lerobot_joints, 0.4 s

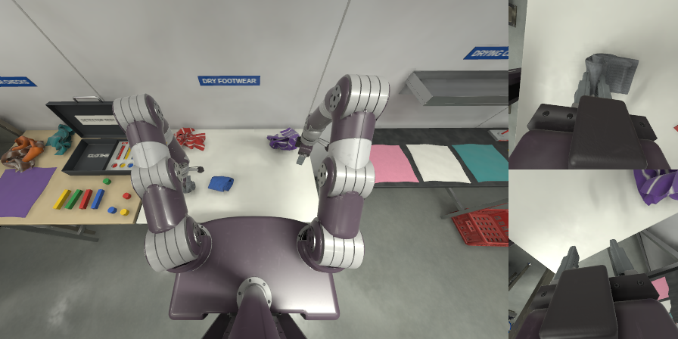R joints 5 50 -12 113 0 28 -75, 471 -226 1013, 1 0 -100, 94 -35 1, 60. L joints 19 67 -17 127 104 -19 -24, 356 364 911, -13 29 -95, 98 18 -8, 15. Torso joints 831. Base. Head 0 60. Camera 10 0 1690, 50 0 -87, 0 -100 0
{"right_j1.pos": 5.3, "right_j2.pos": 50.4, "right_j3.pos": -12.0, "right_j4.pos": 113.1, "right_j5.pos": 0.0, "right_j6.pos": 27.9, "right_j7.pos": -75.0, "right_grip.pos": 64, "left_j1.pos": 19.1, "left_j2.pos": 67.0, "left_j3.pos": -17.0, "left_j4.pos": 126.7, "left_j5.pos": 103.8, "left_j6.pos": -18.7, "left_j7.pos": -23.8, "left_grip.pos": 16, "t1.pos": 831.3, "forward.pos": 0.0, "left.pos": 0.0, "turn_left.pos": 0.0, "pan.pos": 0.0, "tilt.pos": 60.0}

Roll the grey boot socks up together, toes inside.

{"right_j1.pos": 5.3, "right_j2.pos": 50.4, "right_j3.pos": -12.0, "right_j4.pos": 113.1, "right_j5.pos": 0.0, "right_j6.pos": 27.9, "right_j7.pos": -75.0, "right_grip.pos": 64, "left_j1.pos": 17.7, "left_j2.pos": 71.3, "left_j3.pos": -16.8, "left_j4.pos": 111.0, "left_j5.pos": 145.7, "left_j6.pos": -37.4, "left_j7.pos": -67.5, "left_grip.pos": 9, "t1.pos": 831.3, "forward.pos": 0.0, "left.pos": 0.0, "turn_left.pos": 0.0, "pan.pos": 0.0, "tilt.pos": 60.0}
